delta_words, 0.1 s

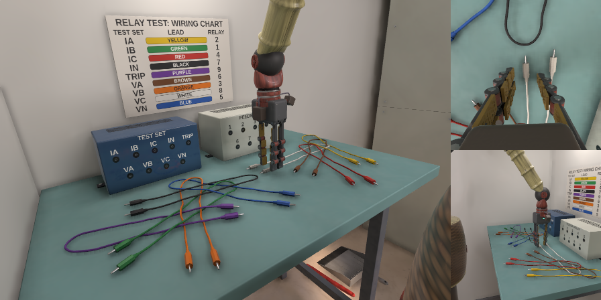R 111 274 683, 0 100 -1, -58 1 81, 40. Base. Camera 309, -2 32 95, 100 7 0

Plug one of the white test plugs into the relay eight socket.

R down 9 tipaway 1 close 18 B500500500
